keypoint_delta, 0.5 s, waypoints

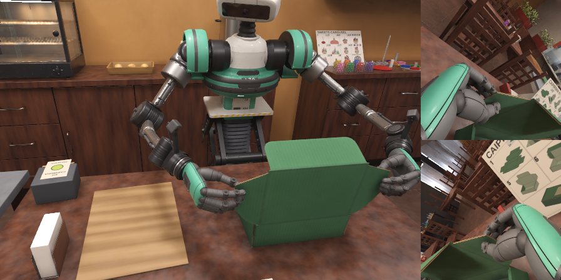R 70 371 509, 99 13 -6, -9 20 -98, 7, tips 15 34 125, 21 56 126, 4 57 125, -13 56 122, -27 59 109. L 435 378 575, -91 15 -39, -41 -19 89, 9, tips 15 -33 124, 21 -56 126, 4 -57 125, -13 -56 122, -27 -59 110. Base. Camera 1331, 1 44 90, 100 -2 0

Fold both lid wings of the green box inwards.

R500500500499502493500499507t501511497i499492498m500496499r500497500l500492500 L500500500503502493496498507t500492498i500508498m500503499r500503499l500505499 B500500500
